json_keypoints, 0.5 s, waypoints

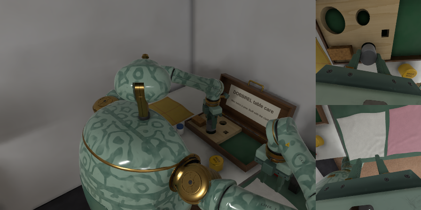R 314 -323 214, 0 -1 -100, 0 -100 1, 40. L 548 124 77, -1 1 -100, -38 -93 0, 43. Base. Camera -289 -575 923, 49 67 -56, 77 -63 -7
{"right": {"points": [313.6, -322.2, 334.0, 313.9, -293.0, 213.8, 313.6, -352.9, 214.2]}, "left": {"points": [549.1, 123.1, 197.1, 535.8, 95.0, 77.0, 559.5, 153.1, 77.2]}, "base": [0.0, 0.0, 0.000]}

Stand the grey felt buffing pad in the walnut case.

{"right": {"points": [313.9, -322.3, 333.8, 314.1, -293.0, 213.7, 313.8, -353.0, 214.0]}, "left": {"points": [548.3, 123.9, 185.9, 535.6, 97.4, 65.9, 558.0, 152.2, 66.0]}, "base": [0.1, 0.0, 0.000]}
